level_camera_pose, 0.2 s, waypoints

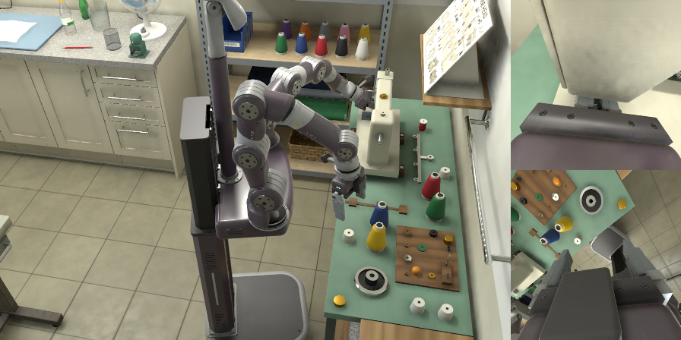R 231 1087 1037, 13 99 -3, -66 7 -75, 94. L 497 1313 1820, 86 47 -18, -21 0 -98, 13. Base. Camera 1418, -3 67 74, 100 4 0
R558772509513599497434507425094 L624828705586547482479500402013 B500500500

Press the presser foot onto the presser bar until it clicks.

L624824705586546481478499402000
